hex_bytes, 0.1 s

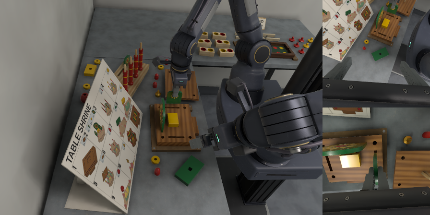R 119 666 728, 0 100 0, -9 0 100, 7. L 176 462 359, -20 85 48, 93 0 37, 110. Base. Camera 1587, 7 72 69, 100 -10 0

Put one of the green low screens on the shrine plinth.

7FF80084C7F97F7822FFE800800800800800800000800800800
